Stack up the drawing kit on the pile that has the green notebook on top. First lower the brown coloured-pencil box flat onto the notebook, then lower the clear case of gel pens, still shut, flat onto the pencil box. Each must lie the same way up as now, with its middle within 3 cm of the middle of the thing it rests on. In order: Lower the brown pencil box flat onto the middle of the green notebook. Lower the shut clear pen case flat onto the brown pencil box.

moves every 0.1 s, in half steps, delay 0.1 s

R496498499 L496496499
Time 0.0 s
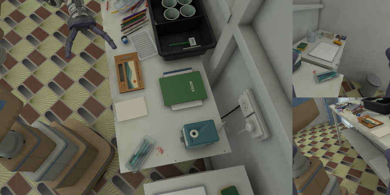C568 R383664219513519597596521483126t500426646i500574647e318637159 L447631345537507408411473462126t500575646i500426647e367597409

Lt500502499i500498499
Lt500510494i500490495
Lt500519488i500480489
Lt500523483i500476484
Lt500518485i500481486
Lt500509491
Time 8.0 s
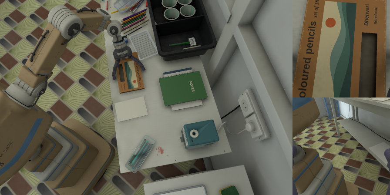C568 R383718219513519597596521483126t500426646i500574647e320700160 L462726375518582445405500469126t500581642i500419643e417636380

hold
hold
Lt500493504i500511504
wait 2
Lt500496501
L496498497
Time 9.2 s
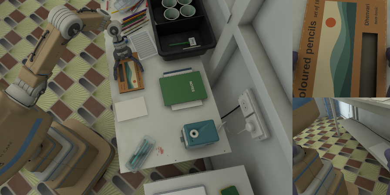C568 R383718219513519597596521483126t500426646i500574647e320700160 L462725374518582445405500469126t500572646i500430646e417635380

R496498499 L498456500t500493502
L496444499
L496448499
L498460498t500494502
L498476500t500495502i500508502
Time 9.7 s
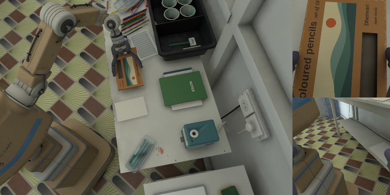C568 R383719219513519597596521483126t500426646i500574647e320700160 L462714374518582445405500469124t500572646i500431646e413629378

L498490500500502500500
L498496500t500495502i500507502
hold
L498496498500498500500
L512496486500494500500t500494502i500508503
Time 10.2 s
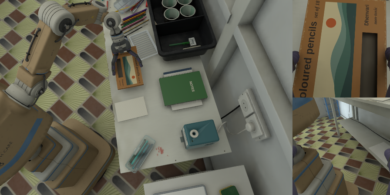C568 R383719219513519597596521483126t500426646i500574647e320700160 L463713374518582445405500470125t500572646i500431646e412629378

L530496476500490500500i500509503
L539494472500480500500
L542494468500470498500
L538494467500464498500
L537494469500464500500
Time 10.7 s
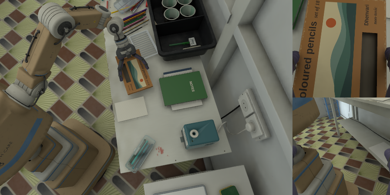C568 R383719219513519597596521483126t500426646i500574647e320700160 L472713368527582449412500453125t500572647i500431647e414626374

L539494470500464500500
L539494472500462498500
L539494472500462498500
L539494472500464500500
L543494474500464500500e495488481
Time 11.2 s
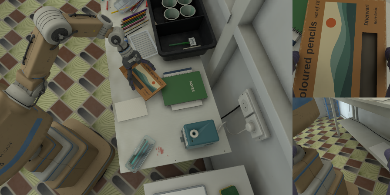C568 R383719219513519597596521483126t500426646i500574647e320700160 L485712359544582462435500424125t500572647i500431647e416620362

L542494476500462500500e488490498
L542492480500462498500e494494497
L544492481502464498500e506498489
L545494485502464500500e515504482
L547494487500464500500e520508479
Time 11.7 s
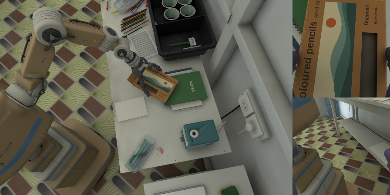C568 R383719219513519597596521483126t500426646i500574647e320700160 L498712355553582480465500406125t500572647i500431647e415619360

L549494487500462498500e524512475
L546494489500462498500e528514474
L546494493500464498500e531518470
L550494494502464500500e536524467
L550496494502464500500e538530465
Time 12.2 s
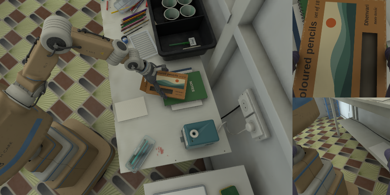C568 R383719219513519597596521483126t500426646i500574647e320700160 L512711353557582499499500400125t500572647i500431647e422623353

L549496496500464498500e540536464
L551502496500464498500e545546459
L556510495500466498500e552560456
L547524495500478498500e545564469
L533534497500490498500e537560484
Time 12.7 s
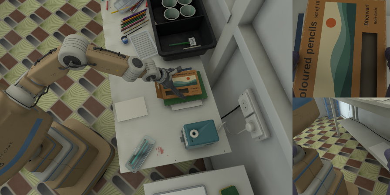C568 R383719219513519597596521483126t500426646i500574647e320701160 L527715351555582516528500404125t500572647i500431647e434636344

L516530501e525544494
L504522501e514528498
L498510500e508516499
hold
hold
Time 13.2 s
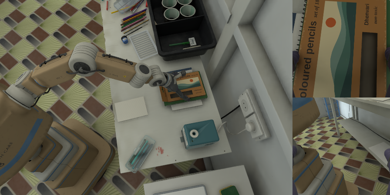C568 R383719219513519597596521483126t500426646i500574647e320700160 L529720352555582517530500405125t500572647i500430647e437642344

hold
Lt500497501i500505501
L496498499t500499500i500501500
L496496499t500502500i500498500e503508505
L496490501t500504499i500496500e503506507
L496472499t500510495i500489496e499498504
L493450493500502500500e493488503
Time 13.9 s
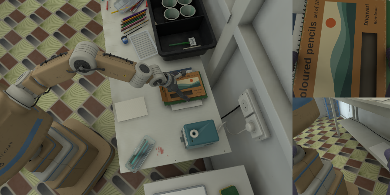C568 R383719219513519597596521483126t500426646i500574647e320700160 L529718352555582517529500404126t500577645i500425646e436641346

L478438474500508500500t500505497e484474514
L467438454500518498500i500498498e480468525
L463454450500528498500e478476537
L466476456500534498500e484488540
L470490461500538498500e486494536
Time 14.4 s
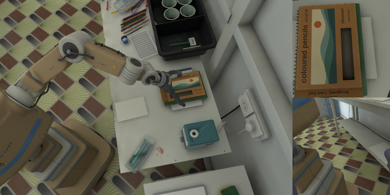C568 R383719219513519597596521483126t500426646i500574647e320700160 L522706341559581506511500401126t500582642i500419642e430634356

L472492461500540498500
L471494463500538500500
L469496463500538500500
L470496461498538498500
L472496461498538498500
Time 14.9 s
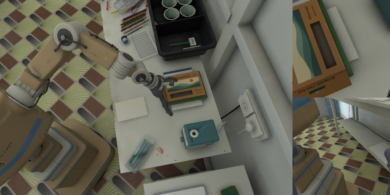C568 R383719219513519597596521483126t500426646i500574647e320700160 L515706330558580485475500403126t500582642i500419642e425633365

L473496463498538498500
L472496461498538498500
L472496461498538500500
L472496461498538500500
L474496461498538498500
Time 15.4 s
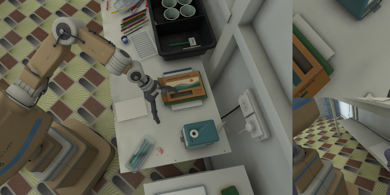C568 R383719219513519597596521483126t500426646i500574647e320700160 L509706320551579465443500418126t500582642i500419642e424634369

L471496463498538498500
L471496463498538500500
L472494461498538500500
L474494459496538499500
L474494459496538497500
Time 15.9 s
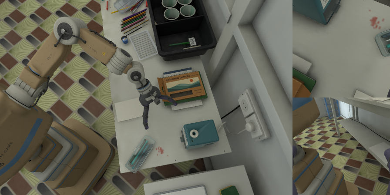C568 R383719219513519597596521483126t500426646i500574647e320700160 L502705309536578448418500443126t500582642i500419642e424635369

L474496461498538500500
L474496461498540500500
L474496461496538499500e517502470
L474496461496538499500
L472496461498538500500
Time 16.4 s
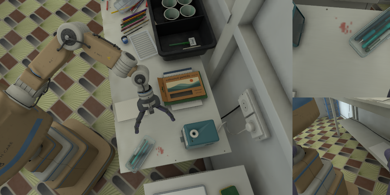C568 R383719219513519597596521483126t500426646i500574647e320700160 L495705298516576437403500475126t500582642i500419642e428636364

L472496459498538500500
L474496459496538499500e523510457
L474496459496538499500e524512451
L472496459498538500500e526520451
L474496459498536500500e525528455
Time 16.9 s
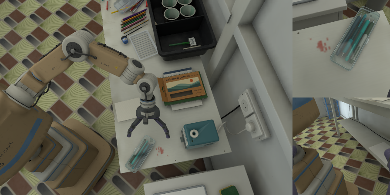C568 R383719219513519597596521483126t500426646i500574647e320700160 L488705287493575434401500511126t500582642i500419642e433638353

L472496457496536499500e528534454
L469496455498534502500
L467496452498526502500
L470496457498516500500
L478496474
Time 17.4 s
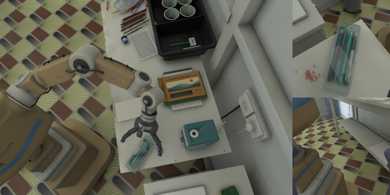C568 R383719219513519597596521483126t500426646i500574647e320700160 L481705276476574437406499535126t500582642i500419642e437643344

L489496492
L496496499
hold
L498500500t500492504i500503502
L498514502t500485504i500509505
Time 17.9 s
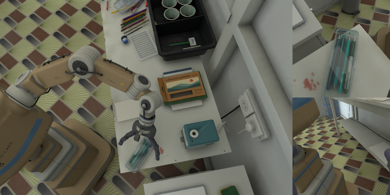C568 R383719219513519597596521483126t500426646i500574647e320700160 L479705274475574437407500537126t500580643i500419642e437643342

L496532501500502500500t500487503
L496552501t500493501i500509503
L498564500t500501500i500513501
L498558502t500501500i500513500
L496544501t500497500i500511500
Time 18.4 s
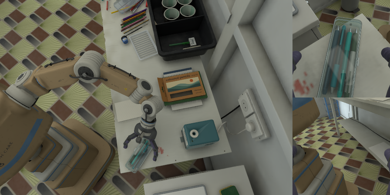C568 R383719219513519597596521483126t500426646i500574647e320700160 L480719274474574438407500538115t500569646i500437647e440650341

L496530501t500490500i500511500
L496522501t500490500i500512500
L496510501t500491500i500511500
Lt500493500i500505500
L498496500t500493500i500503500
